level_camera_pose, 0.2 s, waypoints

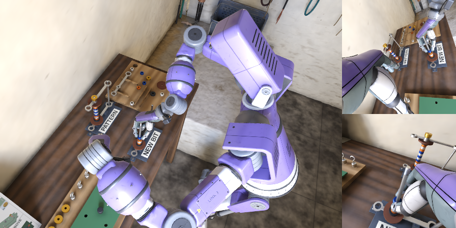R 7 1050 688, -14 93 -35, -93 0 37, 5, tips 16 33 124, 16 62 126, 6 44 68, -10 42 60. L -107 889 484, 0 100 0, 15 0 -99, 96, tips 15 12 123, 21 -106 124, 4 -106 125, -13 -107 122. Base. Camera 1156, 10 78 61, 99 -13 0
R502763422486593465407500537005t500500500i500500500m500500500r500500500 L473722371500600500515500401096t500500500i500500500m500500500r500500500 B500500500

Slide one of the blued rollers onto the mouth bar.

R502765422486593465407500537000t500506498i501493498
